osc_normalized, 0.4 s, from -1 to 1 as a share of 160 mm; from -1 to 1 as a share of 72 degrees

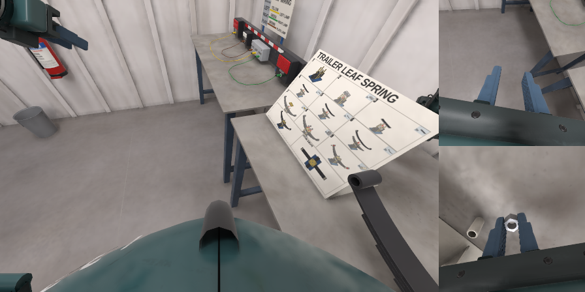R 484 -591 55, 1 1 -100, -22 -98 -1, 18. L 544 335 351, 74 -14 -66, -18 -98 0, 32. Base. Head 0 48. Camera 108 0 480, 67 0 -74, 0 -100 0

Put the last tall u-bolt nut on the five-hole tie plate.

[-0.001, -0.003, 0.005, 0.000, 0.000, 0.000, 1.00, 0.000, 0.000, 0.000, 0.000, 0.000, 0.000, 0.41, -0.006, 0.000, -0.002, 0.000, 0.000]
